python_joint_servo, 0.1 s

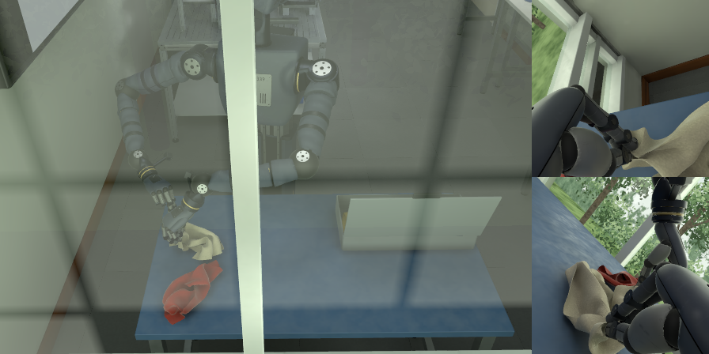R joints 5 66 -42 109 142 -17 -96, 428 -200 74, 29 43 -85, 48 71 52, 0, tips 16 40 125, 21 51 126, 5 40 122, -10 43 56, -22 42 51. L joints 65 7 -87 74 51 -49 27, 562 -119 82, 0 0 -100, -68 74 0, 0, tips 12 -40 125, 24 -46 124, 6 -52 126, -10 -43 56, -22 -41 51. Torso joints 761. Base. Camera 1652 571 1272, -75 -26 -60, -32 95 -2
right.servo_j([0.088, 1.154, -0.733, 1.900, 2.479, -0.304, -1.684])
right.gripper.move(0.000)
right.move_thumb(0.016, 0.040, 0.125)
right.move_index(0.021, 0.051, 0.126)
right.move_middle(0.005, 0.040, 0.122)
right.move_ring(-0.010, 0.043, 0.056)
right.move_little(-0.022, 0.042, 0.051)
left.servo_j([1.141, 0.121, -1.525, 1.289, 0.883, -0.853, 0.477])
left.gripper.move(0.000)
left.move_thumb(0.012, -0.040, 0.125)
left.move_index(0.024, -0.046, 0.124)
left.move_middle(0.006, -0.052, 0.126)
left.move_ring(-0.010, -0.043, 0.056)
left.move_little(-0.022, -0.041, 0.051)
torso.move(0.761)
base.move(0.000, 0.000, 0.000)

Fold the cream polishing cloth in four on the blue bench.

right.servo_j([0.030, 1.120, -0.653, 1.898, 2.358, -0.330, -1.588])
right.move_thumb(0.019, 0.071, 0.111)
right.move_index(0.019, 0.034, 0.119)
right.move_middle(0.004, 0.034, 0.117)
right.move_little(-0.021, 0.041, 0.051)
left.servo_j([1.139, 0.120, -1.526, 1.286, 0.882, -0.851, 0.477])
left.move_thumb(0.019, -0.071, 0.110)
left.move_index(0.019, -0.034, 0.118)
left.move_middle(0.005, -0.037, 0.117)
left.move_little(-0.021, -0.041, 0.052)
torso.move(0.762)
